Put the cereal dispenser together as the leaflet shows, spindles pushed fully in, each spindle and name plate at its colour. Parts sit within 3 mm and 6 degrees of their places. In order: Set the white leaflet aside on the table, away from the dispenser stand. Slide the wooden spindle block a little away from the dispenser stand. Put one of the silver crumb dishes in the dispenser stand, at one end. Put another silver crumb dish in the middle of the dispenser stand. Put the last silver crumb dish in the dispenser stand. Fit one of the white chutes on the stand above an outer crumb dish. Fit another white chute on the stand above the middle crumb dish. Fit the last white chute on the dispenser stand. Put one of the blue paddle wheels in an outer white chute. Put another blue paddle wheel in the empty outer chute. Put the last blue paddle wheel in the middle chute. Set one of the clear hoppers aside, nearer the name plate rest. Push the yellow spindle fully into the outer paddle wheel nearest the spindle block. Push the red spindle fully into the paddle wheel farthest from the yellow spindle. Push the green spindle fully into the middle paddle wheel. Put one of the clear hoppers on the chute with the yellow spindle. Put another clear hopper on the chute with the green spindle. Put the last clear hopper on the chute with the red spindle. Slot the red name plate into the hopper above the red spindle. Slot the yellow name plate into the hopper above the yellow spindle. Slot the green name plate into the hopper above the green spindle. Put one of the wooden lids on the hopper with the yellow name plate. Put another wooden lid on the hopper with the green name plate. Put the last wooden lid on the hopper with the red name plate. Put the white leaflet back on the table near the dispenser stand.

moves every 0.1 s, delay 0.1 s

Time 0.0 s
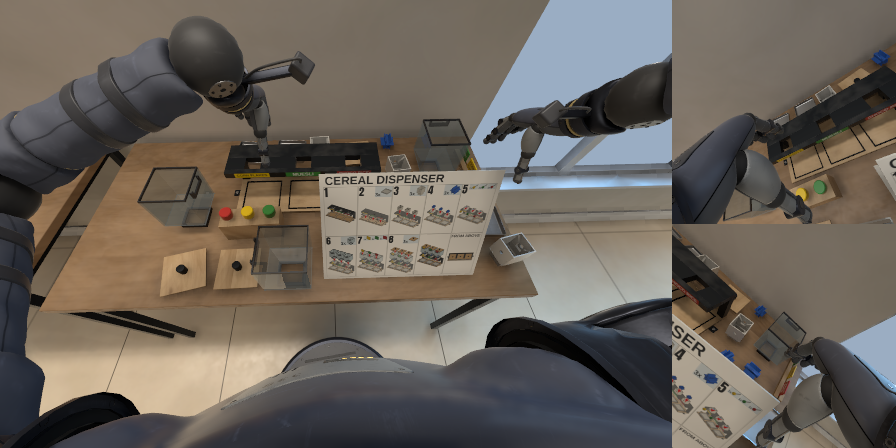C559 R588592346500600500484500599096t515488623i521606624m504606625r487607622l472604602e598483271 L464581346500600500516500401096t515512623i521394624m504394625r487393622l472396602e395554292

hold
R500498500 L500498500
R500494500e500494500 L500494500e500494500
R500488500e502488500 L500488500e500488500
R500482500e502483500 L500482500e500482500
R500478499e498478500 L500478499e500479500
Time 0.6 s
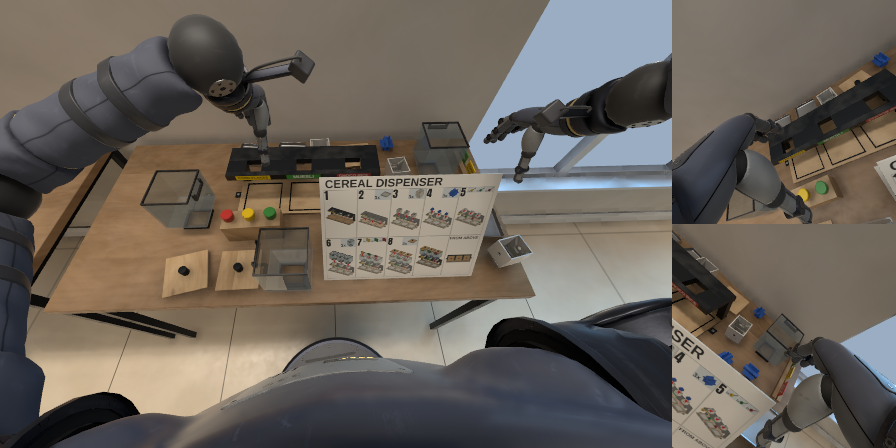C559 R588592346500600500484500599096t515488623i521606624m504606625r487607622l472604602e598483271 L464580346500600500516500401096t515512623i521394624m504394625r487393622l472396602e395554292

R500474500e492474500 L500474499e500476500
R500476500e494476500 L500476500e500478500
R499479500e499479500 L499480500e500480500
R500481500e501480500 L500481500e500481500
R501480500e500480500 L501480500e500480500
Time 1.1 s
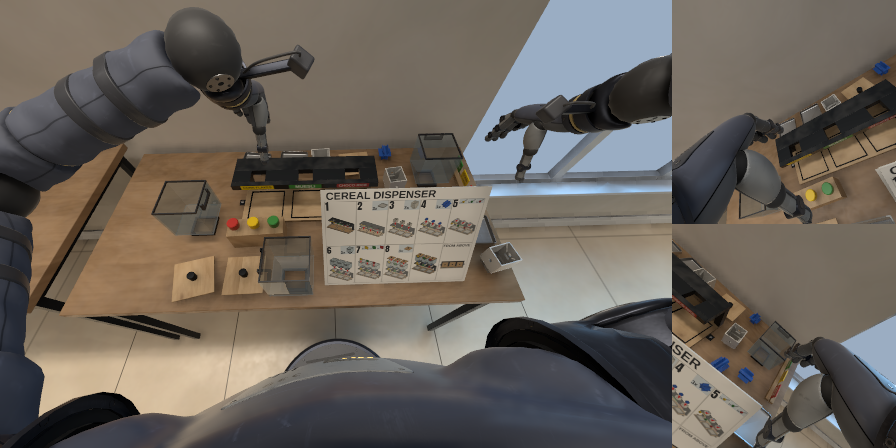C559 R588590346500600500484500599096t515488623i521606624m504606625r487607622l472604602e596483271 L464579346500600500516500401096t515512623i521394624m504394625r487393622l472396602e395555292

R500479499e499479500 L500479500e500480500
R500479499e500479500 L500479500e500479500
R500479500e501480500 L499479500e500479500
R500480500e501480500 L500480499e500480500
R500480500e501480500 L500480500e500480500
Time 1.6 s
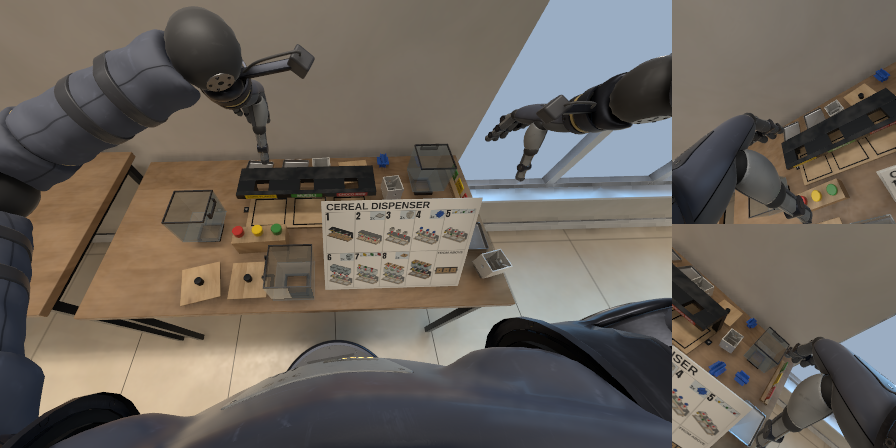C559 R588590346500600500484500599096t515488623i521606624m504606625r487607622l472604602e596483271 L464579346500600500516500401096t515512623i521394624m504394625r487393622l472396602e395555292

R500480500e501480500 L500480500e500480500
R500480500e501480500 L500480500e500480500
R500480500e501480500 L500480499e500480500
R500480500e500480500 L500480500e500479500
R500481500e502482500 L500482500e500481500
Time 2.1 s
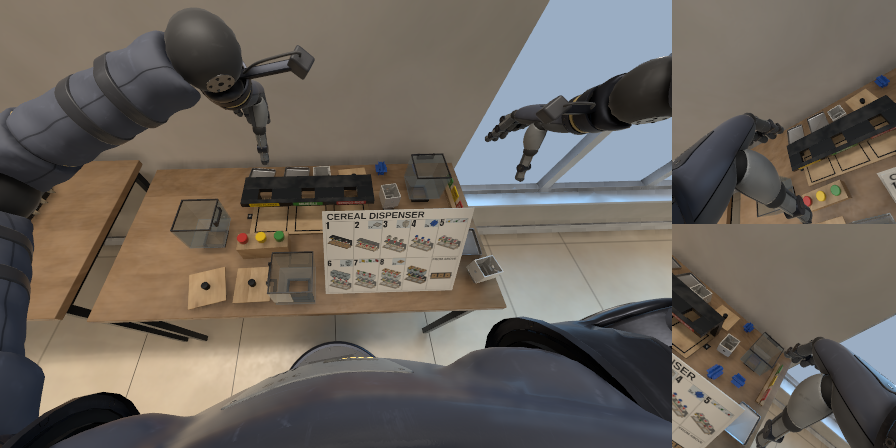C559 R588590346500600500484500599096t515488623i521606624m504606625r487607622l472604602e596482271 L464579346500600500516500401096t515512623i521394624m504394625r487393622l472396602e395554292

R500486500e508486500 L500486500e499483499
R499493500e508492500 L500492500e499490499
R500498500
hold
hold
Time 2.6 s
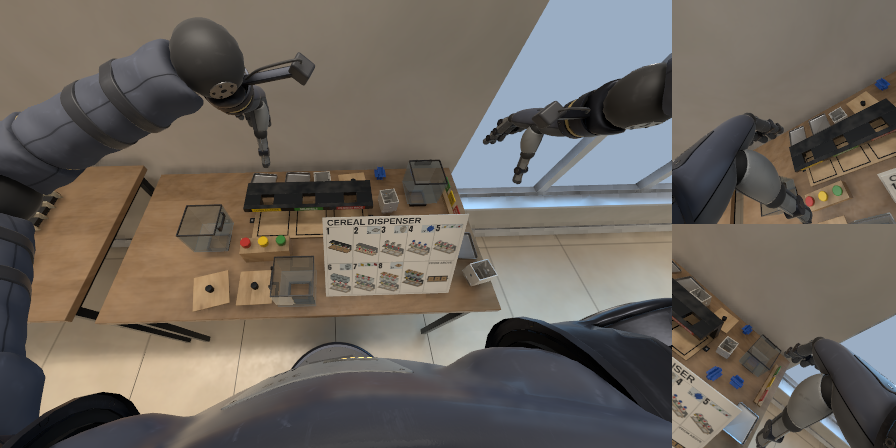C559 R588592346500600500484500599096t515488623i521606624m504606625r487607622l472604602e598484272 L464581346500600500516500401096t515512623i521394624m504394625r487393622l472396602e395555292

hold
hold
R500499499 B501500498
B506500489
B514500476
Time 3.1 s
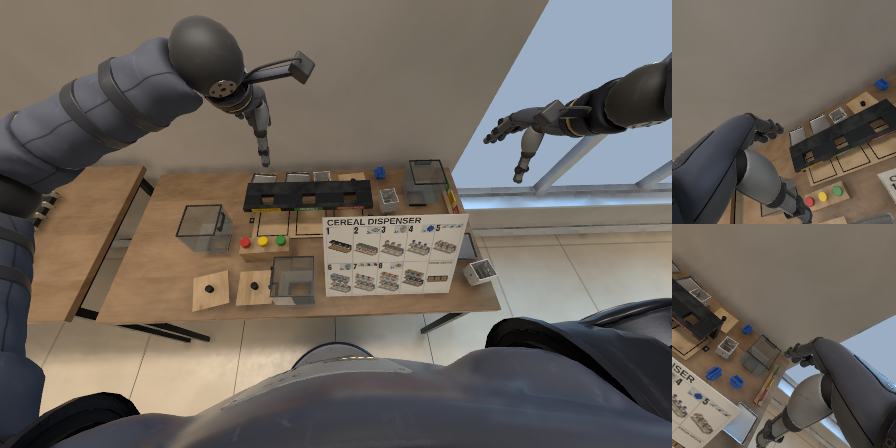C559 R588592346500600500484500599096t515488623i521606624m504606625r487607622l472604602e598483272 L464581346500600500516500401096t515512623i521394624m504394625r487393622l472396602e395555292

R501501502 B521499463
B527499452
R502502503 L503501504 B533498443
R502501501 B537498436
B540497430
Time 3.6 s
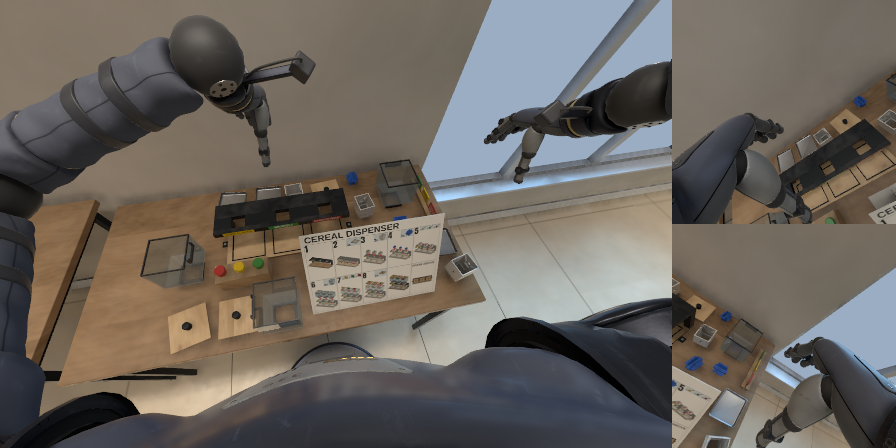C559 R589592346500600500484500599096t515488623i521606624m504606625r487607622l472604602e598483272 L464581346500600500516500401096t515512623i521394624m504394625r487393622l472396602e394554287

B541497427
L501500500 B542497427
B541497430
R501500500 B539497432
B536498439
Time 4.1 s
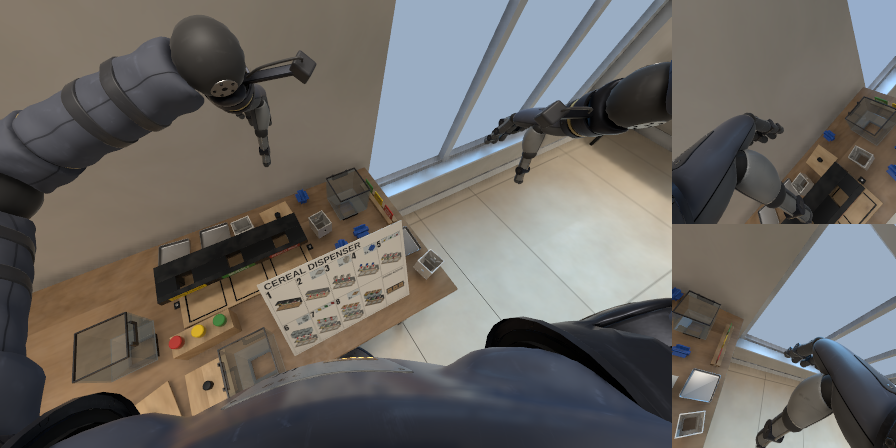C559 R589592346500600500484500599096t515488623i521606624m504606625r487607622l472604602e599483271 L464581346500600500516500401096t515512623i521394624m504394625r487393622l472396602e396554292

B531498448
B525499457
R499498497 B518499468
R498498497 L498498496 B511499481
R498498498 B504499492
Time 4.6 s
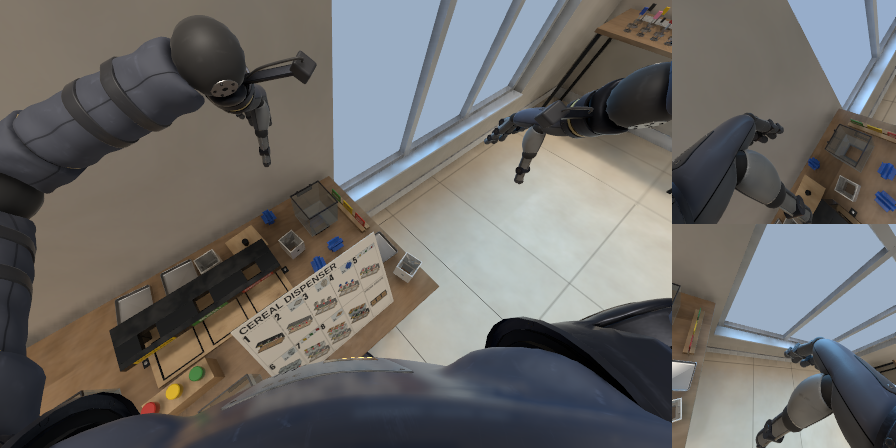C559 R588592346500600500484500599096t515488623i521606624m504606625r487607622l472604602e598483270 L464581346500600500516500401096t515512623i521394624m504394625r487393622l472396602e395554290

R498498498
hold
R499500499 L499500499
hold
hold
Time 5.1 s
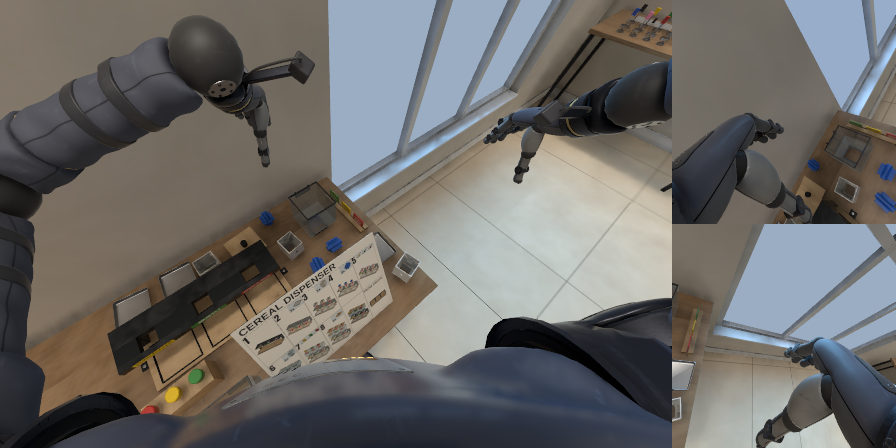C559 R588592346500600500484500599096t515488623i521606624m504606625r487607622l472604602e599484272 L464581346500600500516500401096t515512623i521394624m504394625r487393622l472396602e395555292

hold
hold
hold
B500500500
Lr500502501
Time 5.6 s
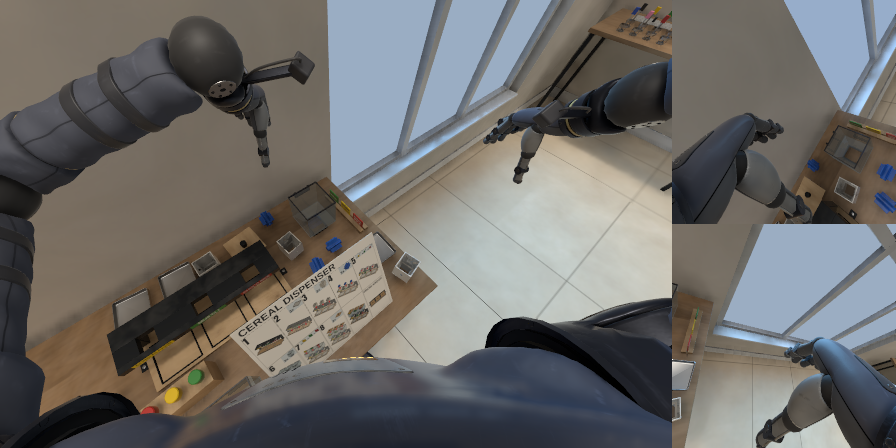C559 R588592346500600500484500599096t515488623i521606624m504606625r487607622l472604602e599484271 L464581346500600500516500401096t515512623i521394624m504394625r487393622l472396602e395555292

Li501500500m501500500r500525500l501510505
Li502500500m502500500r501555484l504540505
Lr502560458l507563484
Li502500500r502540445l506553458
Lr501514460l502526457
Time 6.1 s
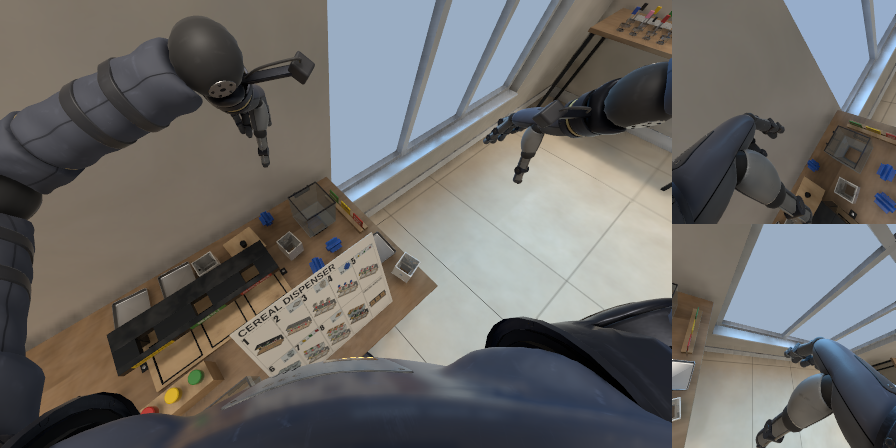C559 R588592346500600500484500599096t515488623i521606624m504606625r487607622l472604602e598483271 L464581346500600500516500401096t515512623i523394624m506394625r489454595l477448600e395554292

Lr501502483l501504471
Lr501500496l500499489
L500501499t500495501i500508501m500505500
L501505496498499500500t500488501i500515501m500512500r500500499
L502511492496497499500i500514501m500512500
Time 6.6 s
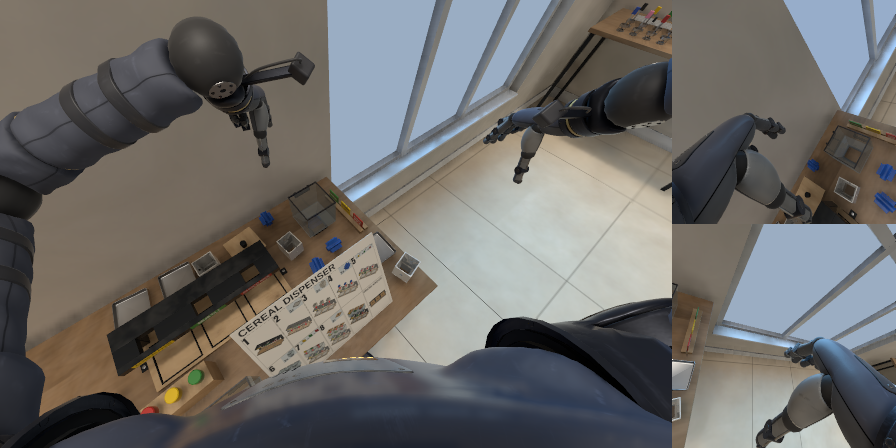C559 R588592346500600500484500599096t515488623i521606624m504606625r487607622l472604602e598483271 L464581346500600500516500401096t515510624i524399625m506396625r490460567l478461560e395555292

L505518487494495499500t500487500i500511500m500512500
L506524483492494498500t500487500i500511500m500512500
L508532478490492497500t500486500i500511500m500512500e503513500
L509537474488491497500t500487500i500511500m500512500e502508500
L508539473488490497500t500488500i500512500m500512500e502512499
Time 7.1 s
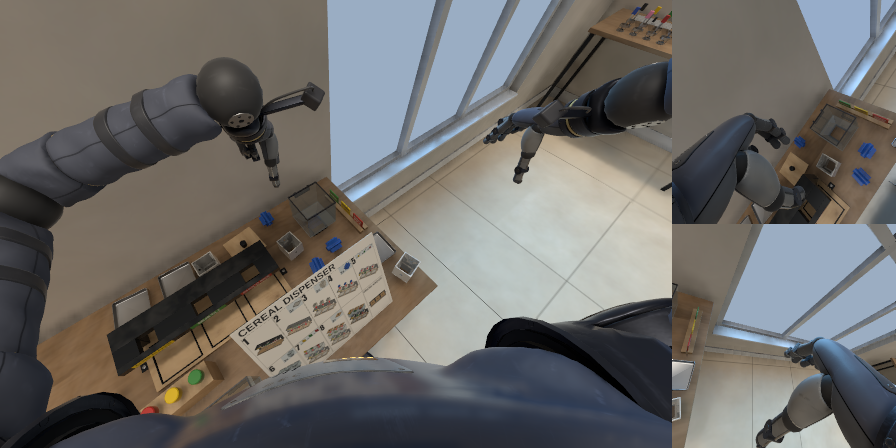C559 R588592346500600500484500599096t515488623i521606624m504606625r487607622l472604602e598484271 L467595336505599485528484405056t515489624i524419626m506416625r490460566l478461560e397560292

L508539473488490496500t500490500i500512500m500512500e502520497
L509539472488491495500t500491500i500506500m500512500
L509539472488491495500t500492500i500505500m500505500
L508539472488490494500t500498500m500505500
L508539473489490494500t500497500
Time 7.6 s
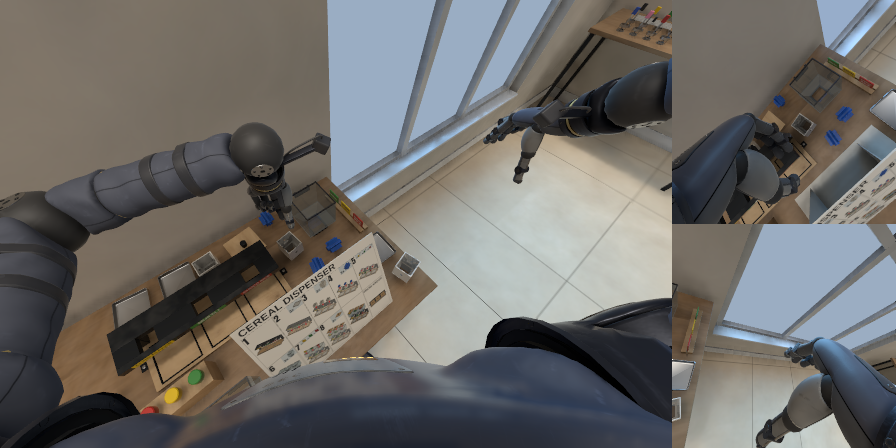C559 R588592346500600500484500599096t515488623i521606624m504606625r487607622l472604602e598483271 L472616320518592465542461418028t515475624i524432626m506431625r490460566l478461560e398571290

L508537474489491494500t500497499i500503499m500503499l501500499
L507535475490491494500t501490498i499506498m500505498r500500497l501500497
L506530479492492495500t500499500i500500499m501500500r500499500l501500500e497518487
L504524483494494495500i500498501r500500501
L503517488496496496500l500500501
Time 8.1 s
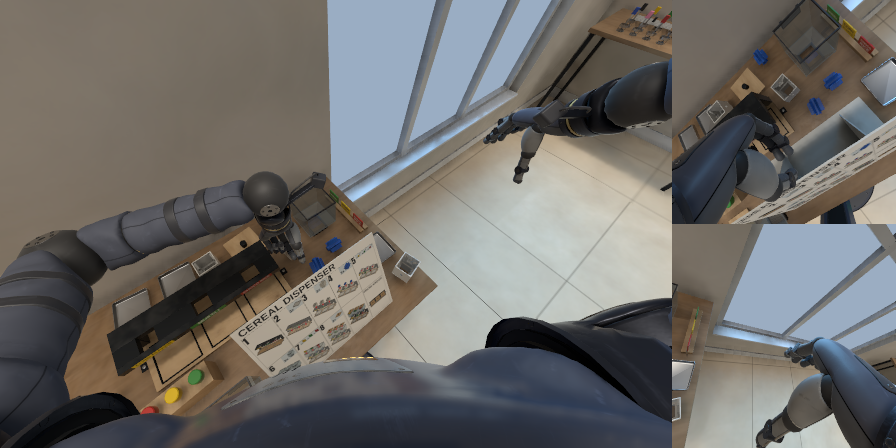C559 R588592346500600500484500599096t515488623i521606624m504606625r487607622l472604602e598483271 L477635306534582453549442434018t516469623i523436624m506436625r490460565l479461559e398585283

L502510492497498498500
L501504496
hold
L500500500
hold
L501500501
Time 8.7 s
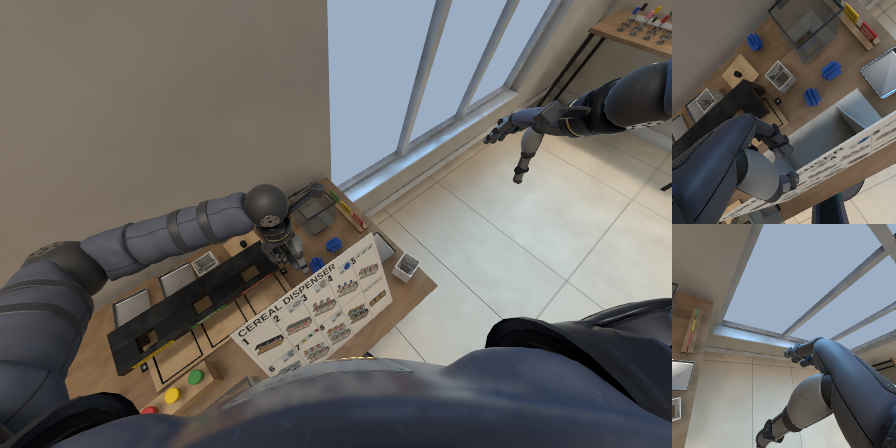C559 R588592346500600500484500599096t515488623i521606624m504606625r487607622l472604602e598484271 L478638303538579451549438438024t515472624i524433626m507434625r490460566l479461560e397588280

L504500504
L508500507
L513500510500499500500
L516500512
L513500510
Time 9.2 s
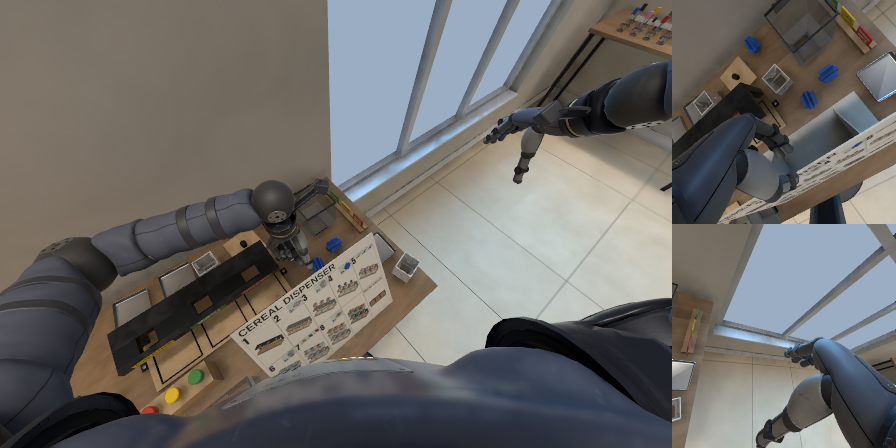C559 R588592346500600500484500599096t515488623i521606624m504606625r487607622l472604602e599484271 L481639306538579452549438438024t515472624i524433626m507434625r490460566l479461560e401589283

L509500507
hold
hold
hold
hold
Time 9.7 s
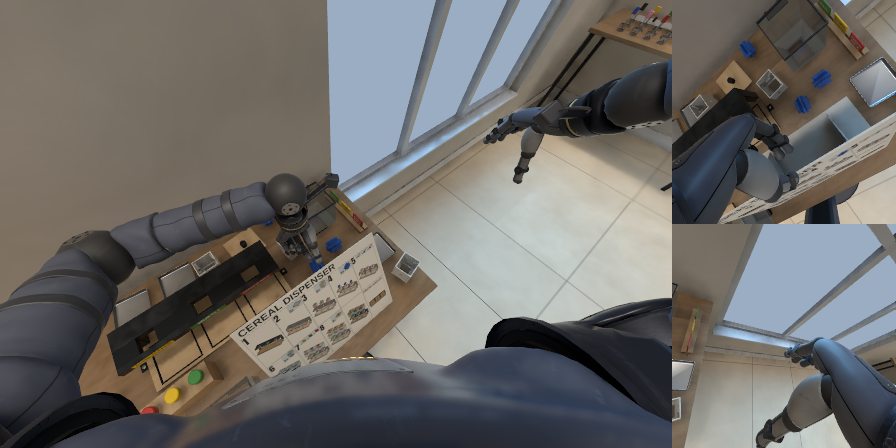C559 R588592346500600500484500599096t515488623i521606624m504606625r487607622l472604602e598484271 L486639309538579452549438438024t515472624i524433626m507434625r490460566l479461560e405589285

L496500497
L492500494
L487499490
L482499486
L481500485
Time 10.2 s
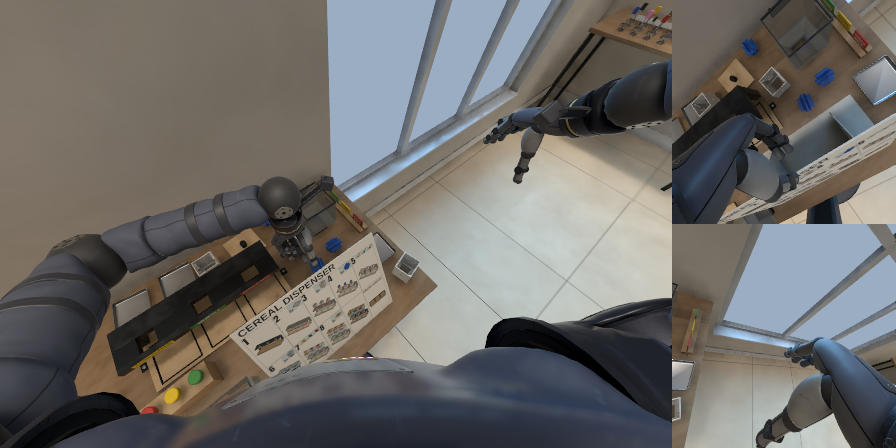C559 R588592346500600500484500599096t515488623i521606624m504606625r487607622l472604602e598483271 L481638306538579452549439438024t515472624i524433626m507434625r490460566l479461560e399589281

L483500486
L487500489500501500500
L492500493e490495495
L496500497
hold
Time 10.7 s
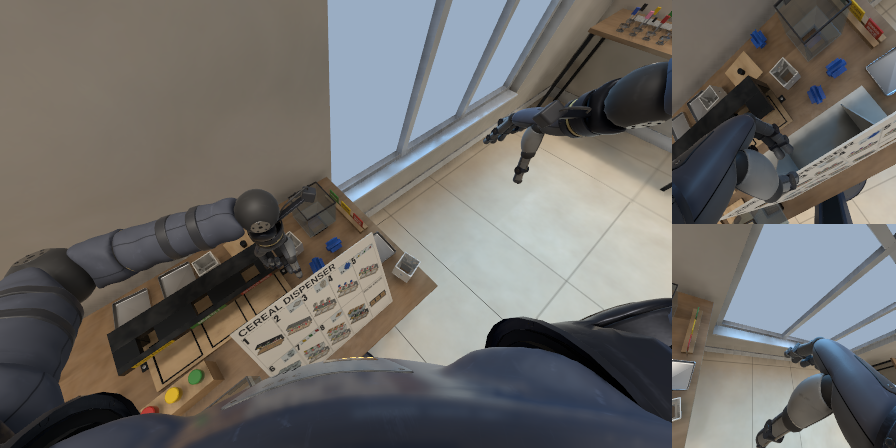C559 R588592346500600500484500599096t515488623i521606624m504606625r487607622l472604602e599484271 L474638300538579452549439438024t515472624i524433626m507434625r490460566l479461560e393588277

hold
L504500503
L509500507
L515500511
L518500515
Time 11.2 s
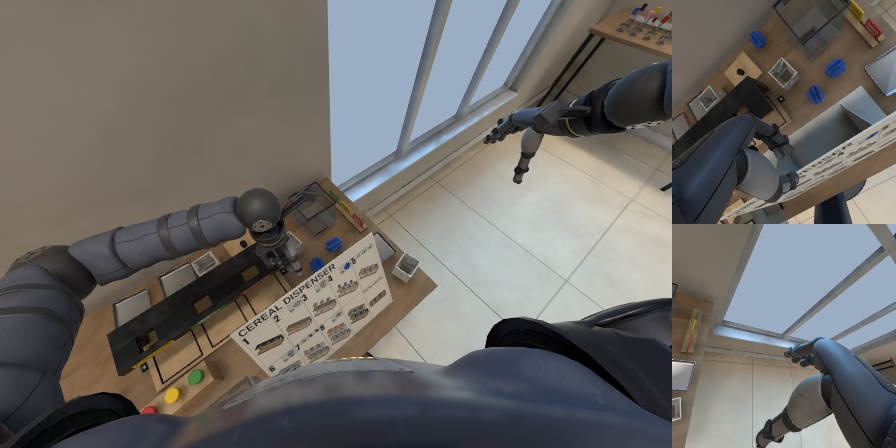C559 R588592346500600500484500599096t515488623i521606624m504606625r487607622l472604602e599484271 L477639302538579452549438438024t515472624i524433626m507434625r490460566l479461560e397588280

L519500515
L518500514
L514500510
L509499507
L504499503
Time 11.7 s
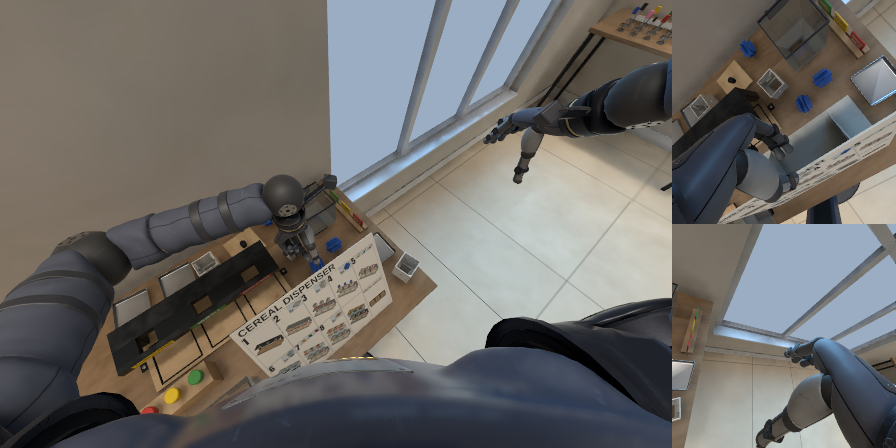C559 R588592346500600500484500599096t515488623i521606624m504606625r487607622l472604602e598484271 L485639309538579451549438438024t515472624i524433626m507434625r490460566l479461560e404589285

L501500501
hold
hold
L495500496
L490500492
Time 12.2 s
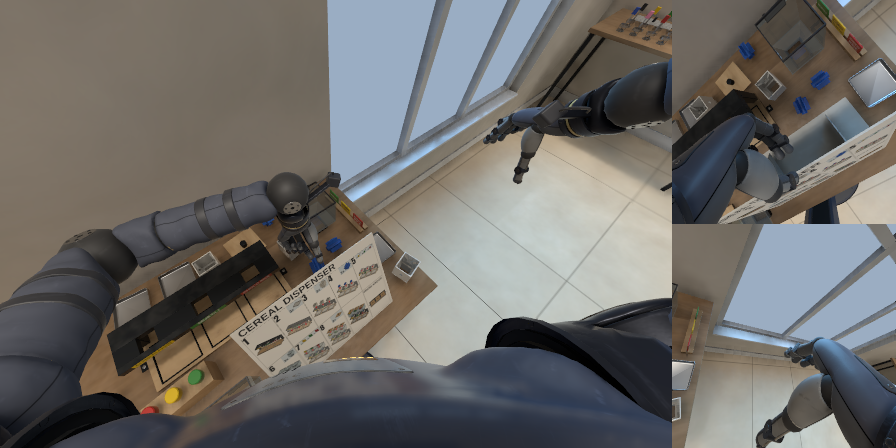C559 R588592346500600500484500599096t515488623i521606624m504606625r487607622l472604602e599484271 L486638310538579452549439438024t515472624i524433626m507434625r490460566l479461560e406589286

L485500488500499499500
L483500485
L485500487500499500500
L490500491
L495500496
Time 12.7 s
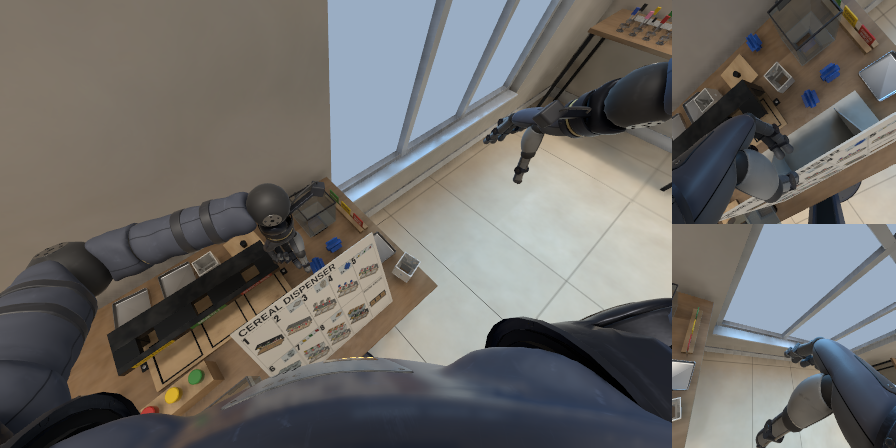C559 R588592346500600500484500599096t515488623i521606624m504606625r487607622l472604602e599484272 L479638304539579453549438439024t515472624i524433626m507434625r490460566l479461560e398589280

hold
hold
hold
L503500503
L508500506
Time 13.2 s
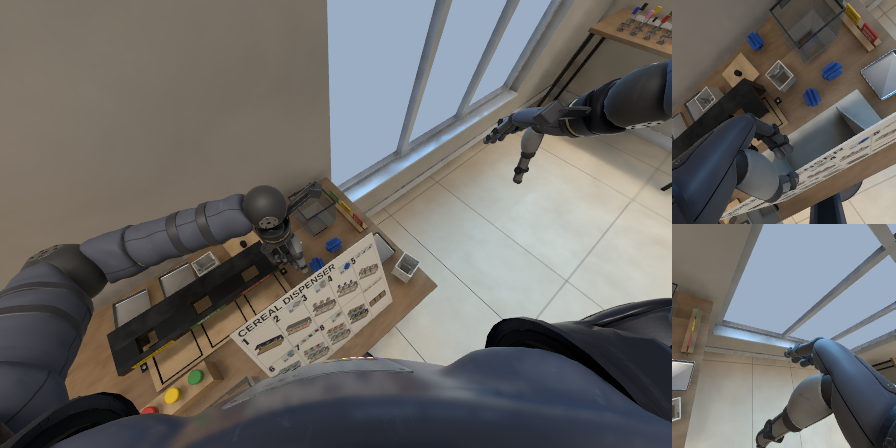C559 R588592346500600500484500599096t515488623i521606624m504606625r487607622l472604602e598484271 L478639303539579452549438439024t515472624i524433626m507434625r490460566l479461560e397589279

L512500510500501500500
L515500512500501501500
L513500511e513497512
L509500507
hold
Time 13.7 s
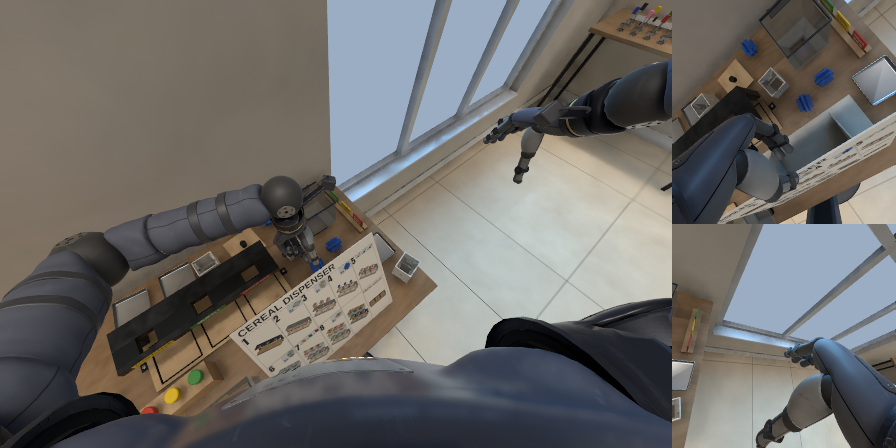C559 R588592346500600500484500599096t515488623i521606624m504606625r487607622l472604602e598483271 L484639308538579452549439438024t515472624i524433626m507434625r490460566l479461560e403589284

L500499500
hold
hold
L490502490500501500500
L481504481
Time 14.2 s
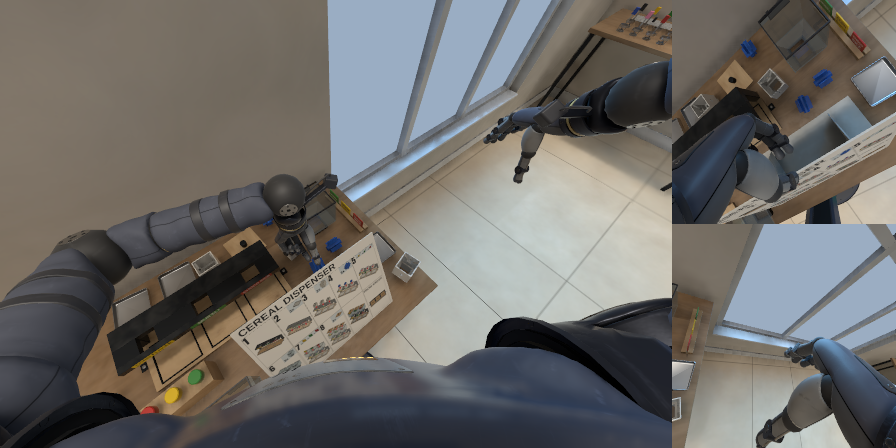C559 R588592346500600500484500599096t515488623i521606624m504606625r487607622l472604602e598483271 L484638308538579452549439438024t515472624i524433626m507434625r490460566l479461560e404588285

L487510479
L498516482500500499500
L504516487
L506513492
L505509496
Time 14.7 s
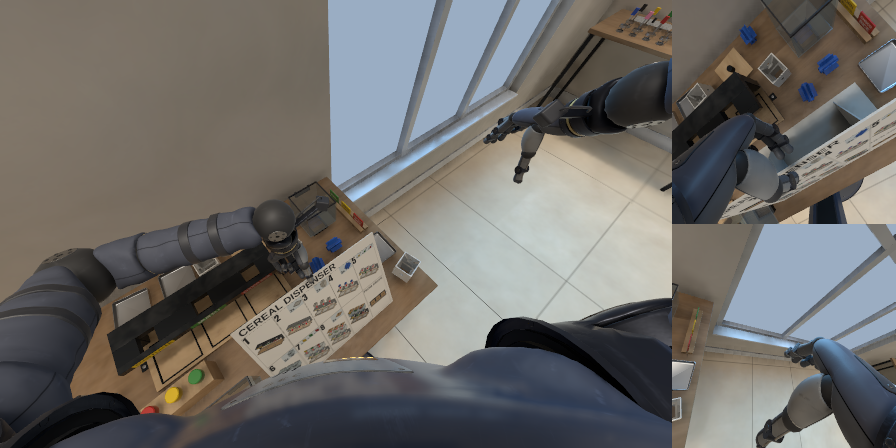C559 R588592346500600500484500599096t515488623i521606624m504606625r487607622l472604602e598483271 L482645299538579452548438438024t515472624i524433626m507434625r490460566l479461560e399592279

L503506497
L501503498
hold
hold
hold
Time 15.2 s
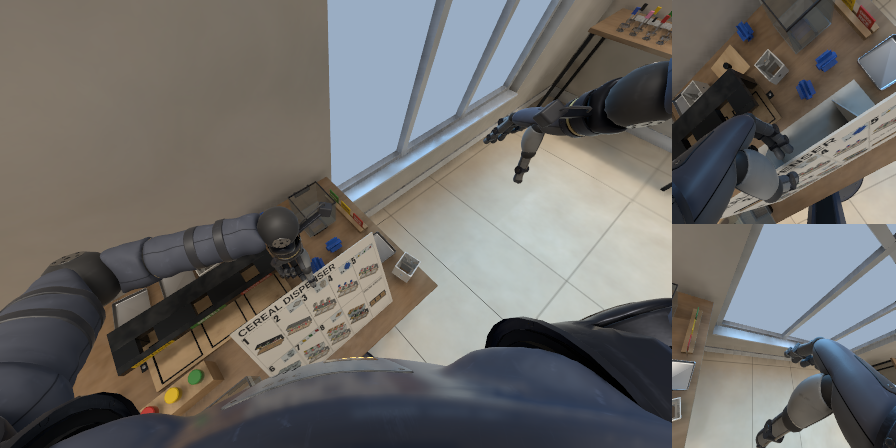C559 R588592346500600500484500599096t515488623i521606624m504606625r487607622l472604602e598483271 L482647298538579452548438438024t515472624i524433626m507434625r490460566l479461560e400593278

Lt500496500i500506499m500504500
Lt500495500m500505500
Lt500495500i500506500
Lt500496500i500504500m500505500
Lt500496500i500504500m500505500
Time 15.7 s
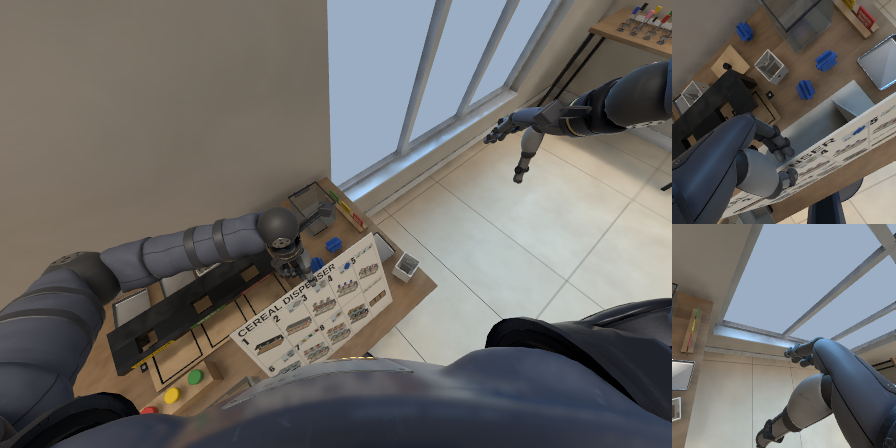C559 R588592346500600500484500599096t515488623i521606624m504606625r487607622l472604602e598483271 L482647298538579452548438438014t515468624i524439625m507439625r490460566l479461560e400593278

Lt500496500i500505500m500505500
Lt500496500i500505500m500505500
Lt500496500i500505500m500505500
Lt500501500i500505500m500505500
Lt500495498i499502499m499502499r500500499
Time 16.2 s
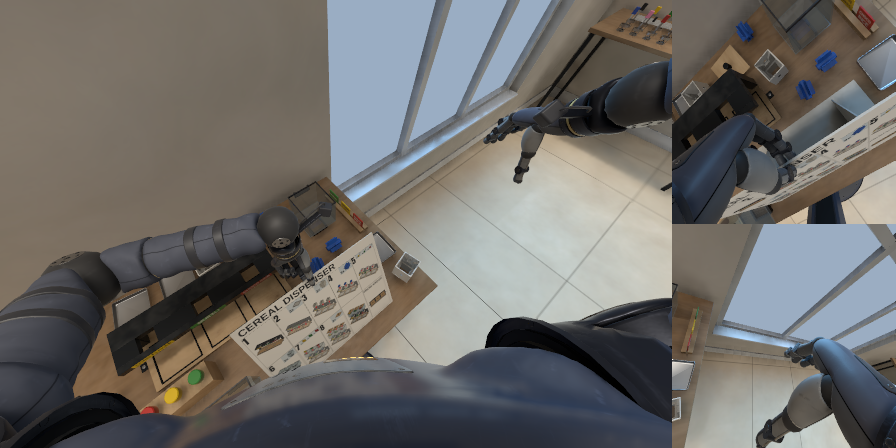C559 R588592346500600500484500599096t515488623i521606624m504606625r487607622l472604602e598483271 L482647298538579452548438438002t515464625i524446625m507446625r490460566l479461560e400593278

Lt502482493i498507496m499506495r500500497l500500498
Lt504468485i497513493m498512492
Lt505464480i496517491m498516490r500500497l501500497
Lr500500497
Lr500500497l501499497
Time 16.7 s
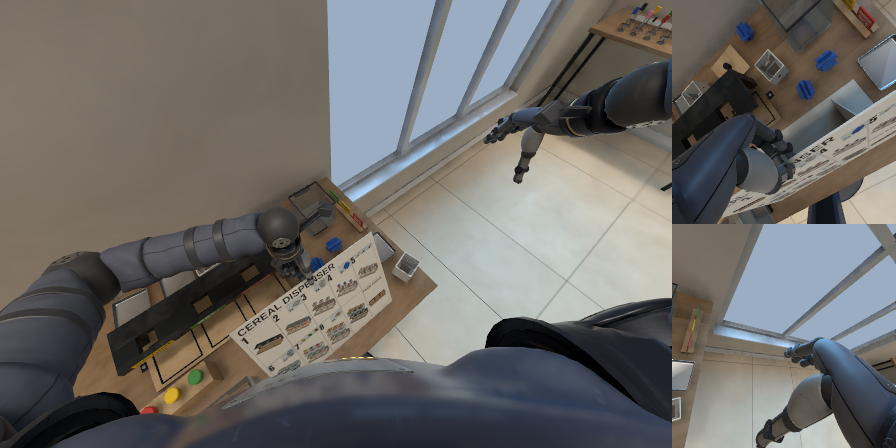C559 R588592346500600500484500599096t515488623i521606624m504606625r487607622l472604602e598483271 L482647298538579452548438438000t516460623i524448624m506448624r490460563l479461557e400593278

Lr500500497
L500500500t504466481r500500497l500500498
Ll500500498
Lr500499497l500500498
Ll501502500
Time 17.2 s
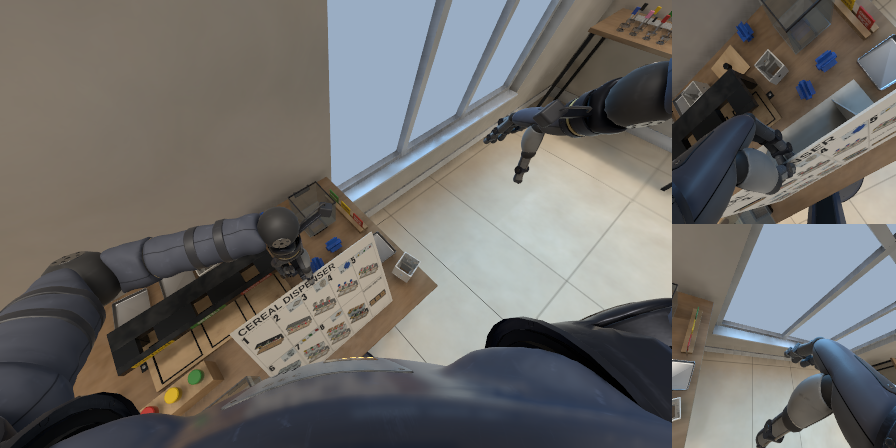C559 R588592346500600500484500599096t515488623i521606624m504606625r487607622l472604602e598483271 L482647298538579452548439438000t516460623i524448624m507448624r490460559l479460553e400593278

hold
hold
Ll501500501
hold
hold
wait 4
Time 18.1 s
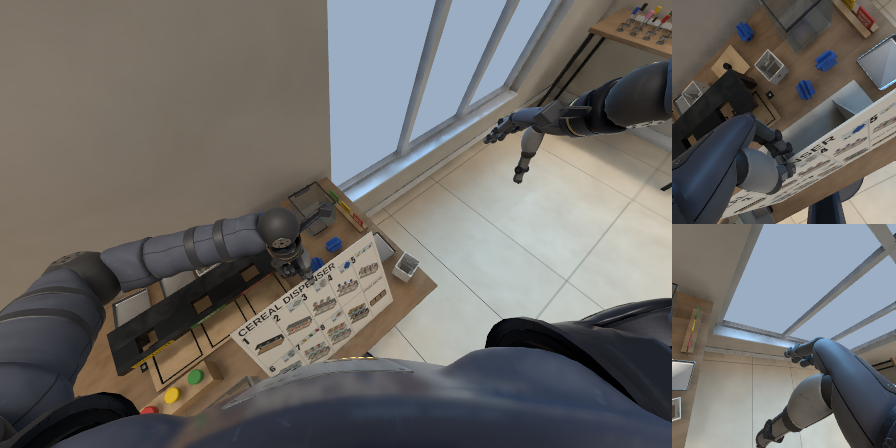C559 R588592346500600500484500599096t515488623i521606624m504606625r487607622l472604602e598483271 L482647298538579452548438438000t516460623i524448624m507448624r491459558l480462554e400593278

L500494500
L500487500
L500478501
L500470500
L500461499e499484511
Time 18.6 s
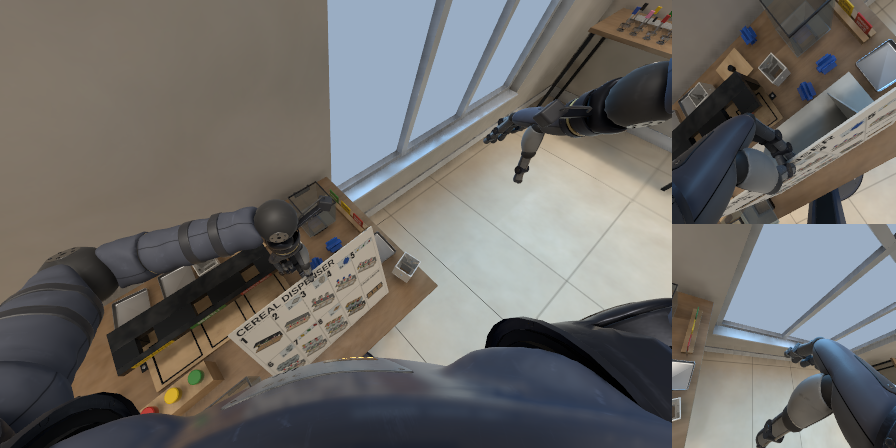C559 R588592346500600500484500599096t515488623i521606624m504606625r487607622l472604602e598483271 L482640298538579452549439438000t516460623i524448624m508448624r491459558l480462554e400592279

L500455499e500477515
L500452500e498469518
L500452501e497460520
L500453501e497450520
L501453500e497452516
